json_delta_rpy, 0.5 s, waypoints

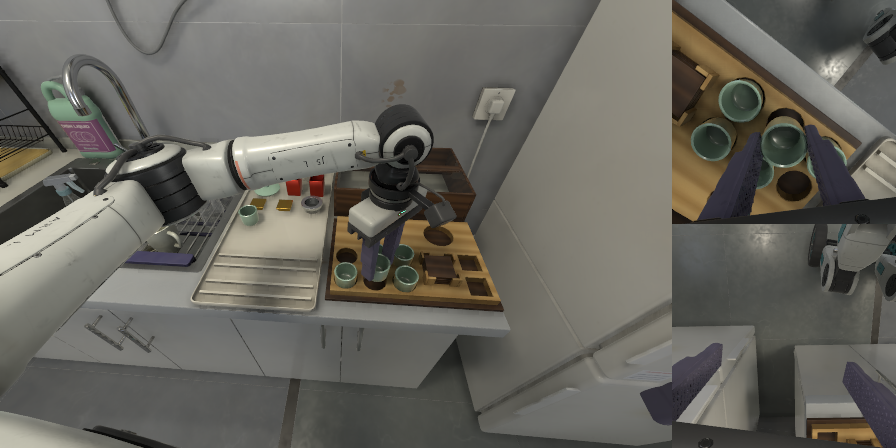R 270 -320 1000, 0 0 -100, 0 100 0, 128. L 464 12 874, 1 0 -100, -82 58 -1, 45. Base. Camera 150 19 1273, 70 17 -69, 23 -97 0

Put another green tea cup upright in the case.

{"right": {"position": {"x": 0.1, "y": -0.1, "z": 0.2}}, "left": {"position": {"x": -1.9, "y": 0.8, "z": -11.7}, "rotation": {"roll": 0.2, "pitch": 0.6, "yaw": -0.6}, "grip": 0.27}}
